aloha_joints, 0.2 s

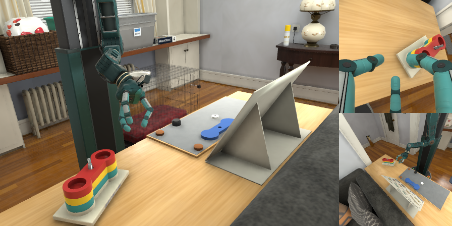R joints 42 -20 111 48 -63 46, 389 -172 126, 60 -48 -64, -52 -84 14, 46, tips 0 -32 152, 27 15 152, -27 15 152. Torso joints 752. Base. Camera 1026 -680 490, -63 67 -38, 74 67 -5
[0.738, -0.344, 1.938, 0.844, -1.097, 0.797, 0.31, 0.000, -0.032, 0.152, 0.027, 0.015, 0.152, -0.027, 0.015, 0.152, 0.752, 0.000, 0.000, 0.000]

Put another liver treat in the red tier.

[0.804, -0.365, 1.943, 0.863, -1.351, 0.532, 0.33, 0.000, -0.033, 0.153, 0.028, 0.016, 0.153, -0.029, 0.016, 0.152, 0.752, 0.000, 0.000, 0.000]
